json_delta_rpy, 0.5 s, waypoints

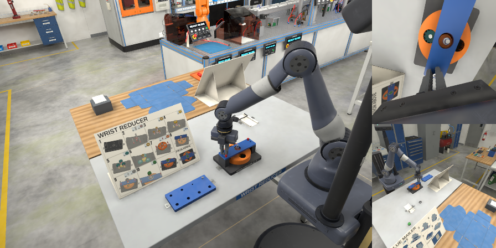R 393 267 84, 0 -1 -100, -82 -57 0, 10. Base. Camera -298 797 834, 74 -37 -56, -49 -87 -8

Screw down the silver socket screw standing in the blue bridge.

{"arm": {"position": {"x": 3.0, "y": 5.2, "z": 0.0}, "rotation": {"roll": 0.4, "pitch": 0.6, "yaw": 50.2}, "grip": 0.12}, "base": {"forward": 0.1, "left": -0.3, "turn_left": 0.0}}
